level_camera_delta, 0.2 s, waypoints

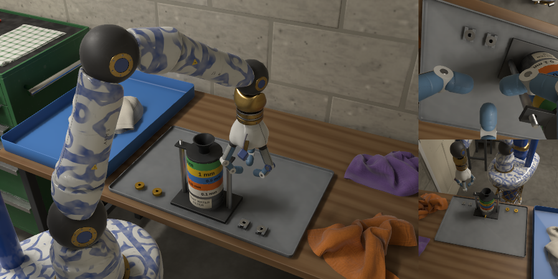R 72 723 884, 0 100 1, -74 -1 67, 28, tips 0 -25 133, 18 11 133, -18 11 133. Base. Camera 912, -2 58 81, 100 3 0

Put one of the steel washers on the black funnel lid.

R520540484499494500497t500504500i500500500m500500500 B501500500
